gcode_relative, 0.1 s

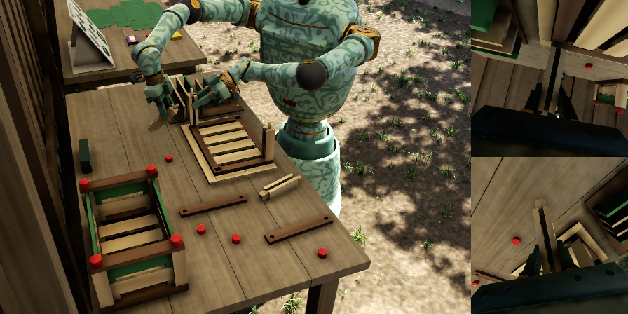R 653 -169 103, -11 20 -97, -87 -49 0, 29. L 551 -140 113, 77 -46 -45, 51 86 0, 29. Base. Camera 1506 848 869, -62 -52 -59, -64 77 0

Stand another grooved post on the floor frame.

T1 G91 G1 X0.2 Y4.0 Z2.4 A0.3 B0.2 C-0.3 S0.3
T2 G91 G1 X-0.4 Y-0.1 Z-2.0 A0.0 B0.0 C0.0 S19.5
